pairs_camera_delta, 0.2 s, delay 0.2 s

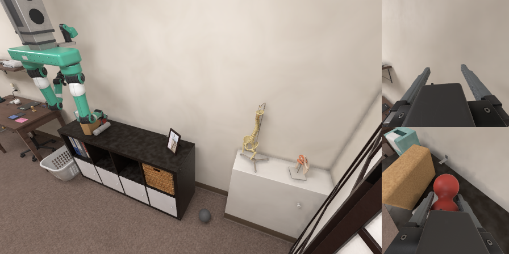R -897 -77 1841, -27 20 94, 94 -13 30, 58. L -1249 -582 1811, -14 -70 70, 99 -9 11, 80. Base. Camera 1904, -1 -82 -58

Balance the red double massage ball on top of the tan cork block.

R: position x=-79 y=-50 z=+2 rotation rx=-0.6 ry=+2.8 rz=+6.9 grip=-10 | L: position x=+0 y=+0 z=+0
